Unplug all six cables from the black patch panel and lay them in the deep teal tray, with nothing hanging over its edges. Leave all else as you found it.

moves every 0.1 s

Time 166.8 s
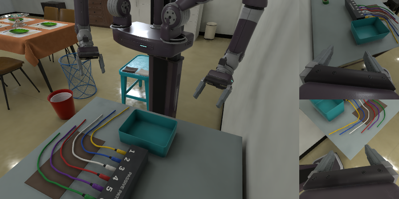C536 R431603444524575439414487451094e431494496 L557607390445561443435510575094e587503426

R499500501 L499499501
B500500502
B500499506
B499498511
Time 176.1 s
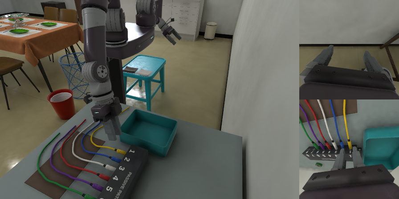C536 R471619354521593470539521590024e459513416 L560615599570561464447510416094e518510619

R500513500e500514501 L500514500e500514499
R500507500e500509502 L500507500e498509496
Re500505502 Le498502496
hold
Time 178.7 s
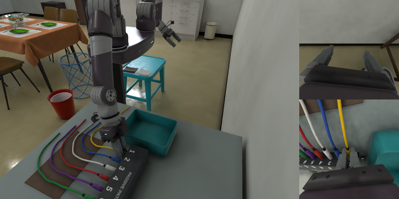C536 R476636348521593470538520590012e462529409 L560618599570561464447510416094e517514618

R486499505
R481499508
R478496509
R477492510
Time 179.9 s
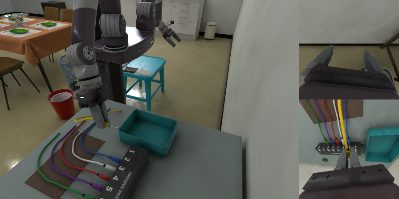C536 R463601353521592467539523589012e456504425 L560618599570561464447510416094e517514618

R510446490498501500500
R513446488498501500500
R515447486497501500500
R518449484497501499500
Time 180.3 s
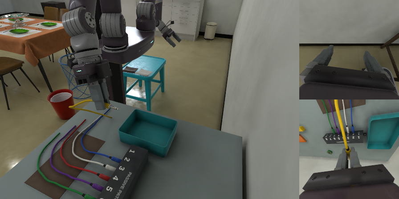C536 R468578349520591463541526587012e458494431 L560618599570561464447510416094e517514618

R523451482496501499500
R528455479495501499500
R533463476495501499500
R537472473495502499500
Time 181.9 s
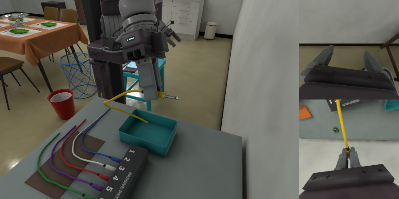C536 R503555325519583447546540579012e473496420 L560618599570561464447510416094e517514618

hold
R500499500
hold
hold
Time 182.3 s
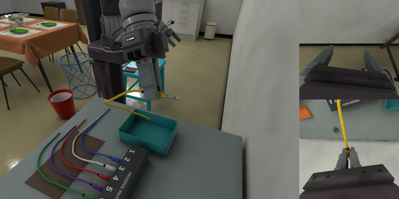C536 R503554325519583447546540579012e473496420 L560618599570561464447510416094e517514618

hold
hold
hold
hold
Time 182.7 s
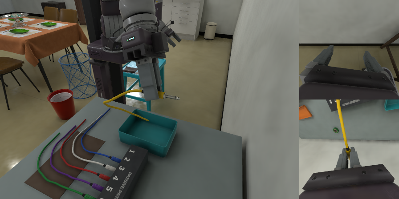C536 R503555325519583447546540579012e473496420 L560618599570561464447510416094e517514618

hold
hold
hold
hold
R505508498502502499500
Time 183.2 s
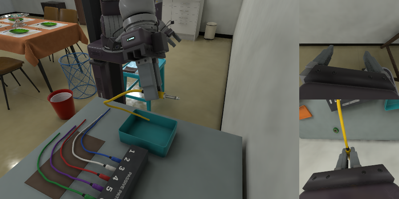C536 R503555325519583447546540579012e473496420 L560618599570561464447510416094e517514618

R512517495504504498500
R521528493506505496500
R528535493508506494500
R533540497509506493500
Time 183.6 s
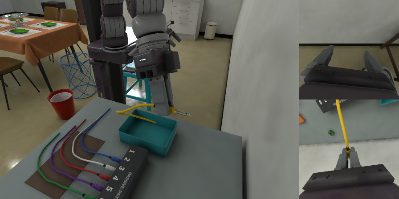C536 R511565322519586453554531578012e478503413 L560618599570561464447510416094e517514618

R535541504509504491500
R536539515508501490500
R535535525508498489500
R531528537506493489500
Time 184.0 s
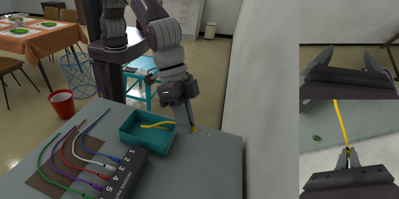C536 R526582327530588463559513580012e483512409 L560618599570561464447510416094e517514618

R526520545504488490500
R518515548502485491500
R510514546501483491500
R504513540501482492500
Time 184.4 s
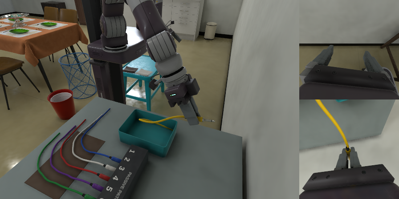C536 R535590346547584473543504590012e482510416 L560618599570561464447510416094e517514618

R499514534500481493500
R494515530499481494500
R490516528499481494500
R484519527500481496500
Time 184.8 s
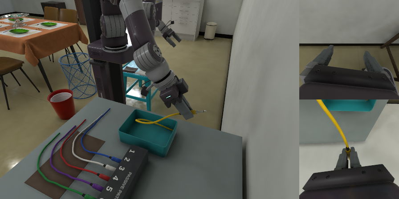C536 R534596359560579487518503598012e477513419 L560618599570561464447510416094e517514618

R478524527500481497500
R471530526500481499500
R468535524499481502500
R469540520498482506500
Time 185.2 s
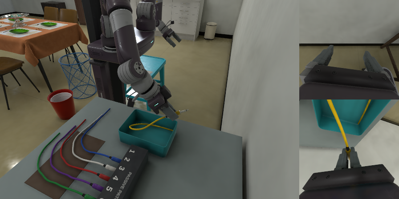C536 R523608369562578503490504599012e472519418 L560618599570561464447510416094e517514618

R474544516497484509500
R482545511496487511500
R489543506494490513500
R494537501494493512500
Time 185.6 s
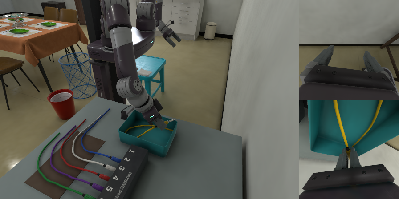C536 R515627374549587510469506595012e473527414 L560618599570561464447510416094e517514618

R498530499494496511500
R500521498495498508500
R501514498496499506500
hold
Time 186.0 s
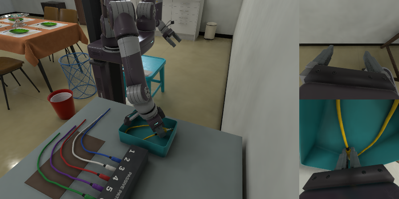C536 R514637374537593506464508593012e477532413 L560618599570561464447510416094e517514618

R500502499
hold
hold
R500499500500500500512
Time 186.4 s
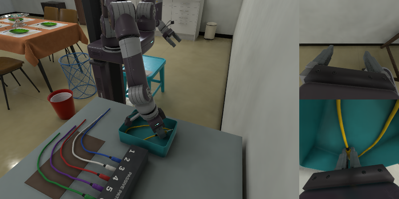C536 R514638374537593506464509593012e478532413 L560618599570561464447510416094e517514618

hold
hold
hold
R499498500
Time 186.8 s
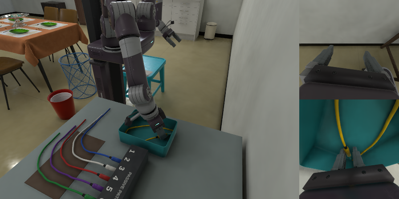C536 R514638374536593506464508593024e478532413 L560618599570561464447510416094e517514618

R496490499500501500500
R491480497499502500500
R485468495499505501500
R481459491499508501500
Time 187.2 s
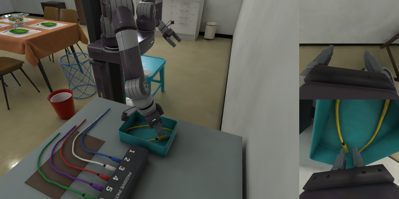C536 R511630373536593503468509594024e475526415 L560618599570561464447510416094e517514618

R478458486497513501500
R476463482496517501500
R474473479496518502500
R472483478497519502500
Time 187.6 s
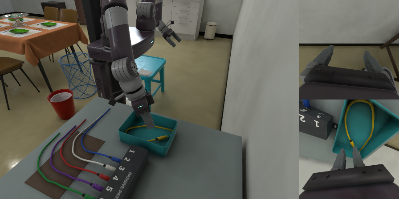C536 R501615366534593490489514598024e470514420 L560618599570561464447510416094e517514618

R466491477496519502500
R461497475496519502500
R456504475496519502500
R455509474496519502500
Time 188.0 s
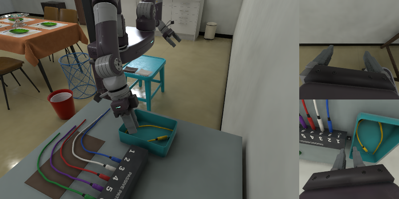C536 R485613356528593477515520597024e464513420 L560618599570561464447510416094e517514618

R459515475496518502500
R467518476496515502500
R477518481497511502500
R486515487498507501500
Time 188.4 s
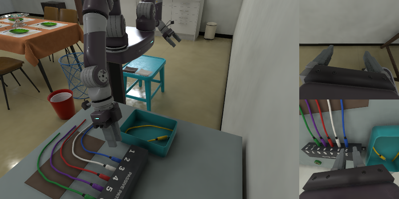C536 R471620347520592468535524591024e459518415 L560618599570561464447510416094e517514618

R494509493498504501500
R498503498
hold
hold
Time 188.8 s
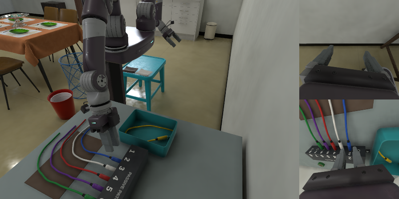C536 R470622345519592465538526589024e459520414 L560618599570561464447510416094e517514618

R501507497
R503514494
R504518493
R504518493
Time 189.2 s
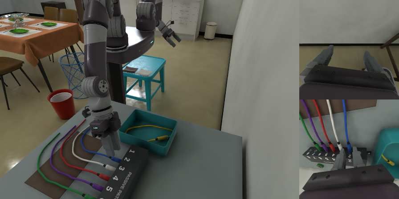C536 R471627343519592466538526589024e459524411 L560618599570561464447510416094e517514618

R503517493
R503515494
R503514495
R502512496
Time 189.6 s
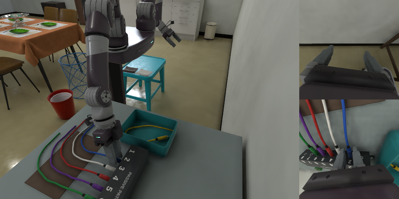C536 R472634341518592466538526589024e460531408 L560618599570561464447510416094e517514618

R501507497
hold
hold
hold
hold
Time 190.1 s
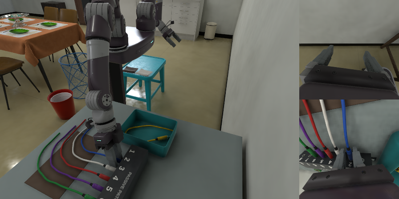C536 R472636340519592465538526589024e460532407 L560618599570561464447510416094e517514618

hold
R500499500
hold
hold
R500499500
hold
R500499500500500500476
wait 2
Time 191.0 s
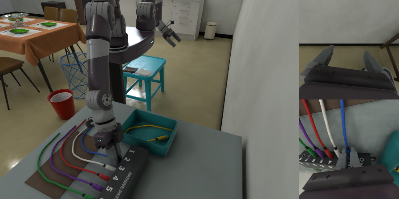C536 R472636340519592466538526589013e460532407 L560618599570561464447510416094e517514618

R500499499
R499499499
R495499501
R490499503
R483499506
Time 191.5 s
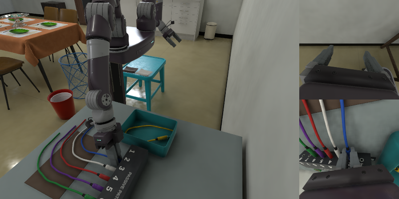C536 R472636340519592465538526589012e460532408 L560618599570562464448510415094e517514618

R477498509
R474493510
R476486509
R483472504
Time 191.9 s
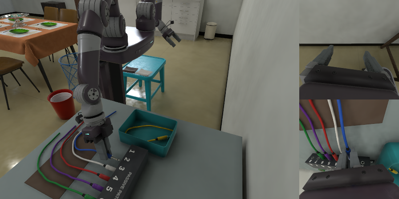C536 R462632344519592465538526589012e455530411 L559618599570561464447511416094e517514618

R489462503
R493451500
R496446499501500500500
R500443496
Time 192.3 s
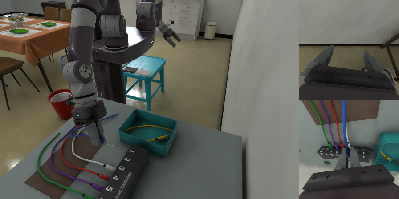C536 R460611344518592465538527589012e454516417 L560618599570561464447510416094e517514618

R505443494500501500500
R511444492
R515445491500501500500
R519447490500501500500
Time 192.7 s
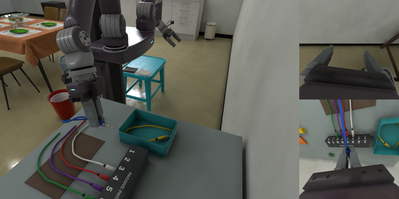C536 R464587341518591464540527588012e456504422 L560618599570561464447510416094e517514618

R522448489499502500500e510484508
R525450487498503500500e511488506
R529452486498504501500
R534458485497505501500
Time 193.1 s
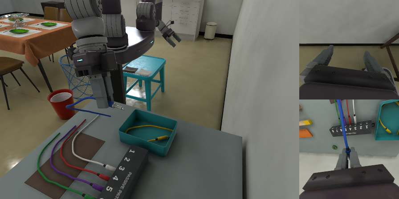C536 R475567336514591460544530585012e461497425 L560618599570561464447510416094e517514618

R539465483495507501500
R540474483494508501500
R539483485494508501500
R535491487494508501500
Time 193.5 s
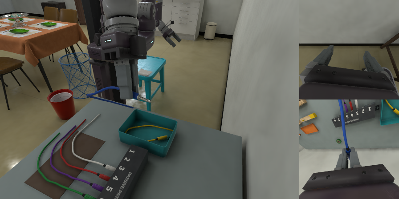C536 R492557329508588452553537577012e469497423 L560618599570561464447510416094e517514618

R530496489494507501500
R522499492496506501500
R515499494497504500500
R508499497498502500500
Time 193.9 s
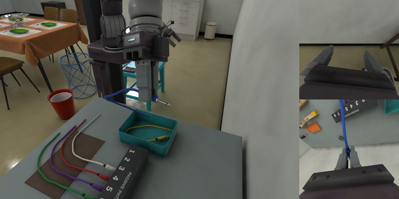C536 R500557326503585447558542570012e475499420 L560618599570561464447510416094e517514618

hold
hold
R499500500
hold
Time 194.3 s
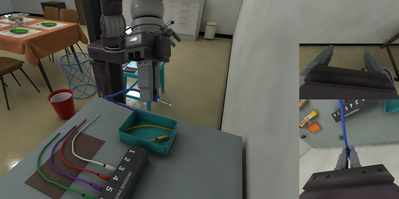C536 R501557326503585447558542570012e476499420 L560618599570561464447510416094e517514618

hold
R499500500
hold
hold
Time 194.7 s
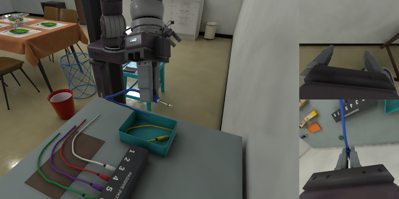C536 R501557326503585447558542570012e476499420 L560618599570561464447510416094e517514618

hold
hold
R504508495502503499500
R509518491504505497500
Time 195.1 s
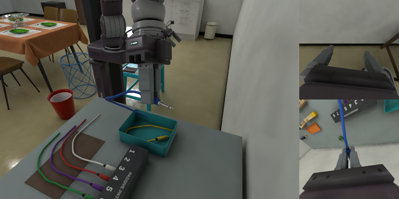C536 R502559325502586449560540569012e476500419 L560618600570561464447510416094e517514618

R517531487506507495500
R524538485507509492500e515526472 Le500500499
R531544490508509490500e516525474 Le500500498
R535545498508507488500
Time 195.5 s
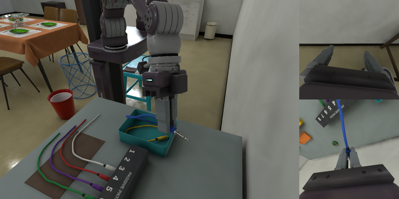C536 R513576320507591458572525565012e482511408 L560618599570561464447510416094e517514617

R537543511507502487500
R537538523506498486500
R533532536504493486500
R529526544503488487500
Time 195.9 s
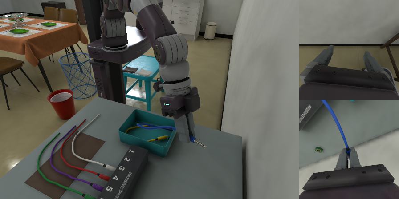C536 R528592330525590466571506570012e486516407 L560618599570561464447510416094e517514617

R522520546503485488500
R517516544502483490500
R511513538502482491500
R506512534501481491500
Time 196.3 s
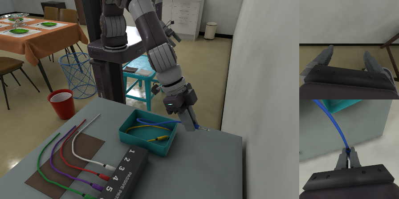C536 R535599347545586477553496585012e484514414 L560618599570561464447510416094e517514617

R502510531501481492500
R499509529501480493500
R495509527501480494500
R492510526501480494500
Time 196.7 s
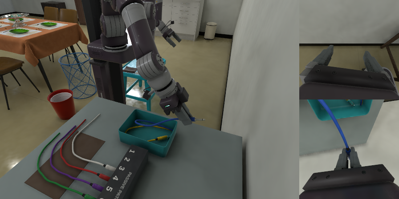C536 R534603359557582491526492596012e480517416 L560618599570561464447510416094e517514617

R488511526501480496500
R484511526501480497500
R479512525500480499500
R475514523499480500500
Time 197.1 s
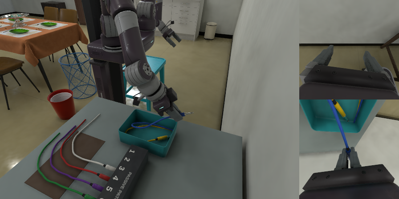C536 R527608369560580508498492600012e476520416 L560618599570561464447510416094e517514617

R474518519497480503500
R475522515496481505500
R478527509494482507500
R482530503491484509500
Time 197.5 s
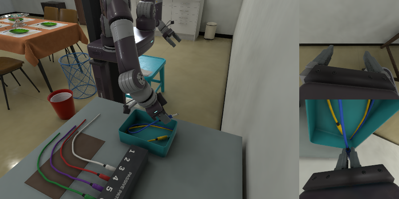C536 R517618375550585517471497596012e474523414 L560618599570561464447510416094e517514617

R486532496489487510500
R490531492488490509500
R493528490489492508500
R496523490490494507500
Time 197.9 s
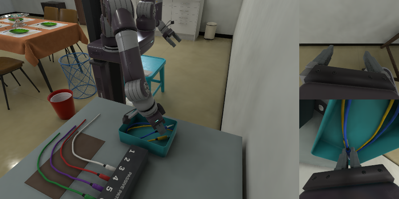C536 R514631371537592510458507590012e476529412 L560618599570561464447510416094e517514617

R498517491491496506500
R499512493493498504500
hold
R499502499
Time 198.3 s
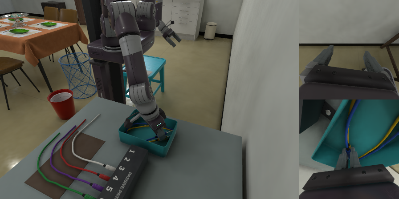C536 R513635369533594504455512588012e478532412 L560618599570561464447510416094e517514617

R499500500
R499500500500499500500
hold
hold
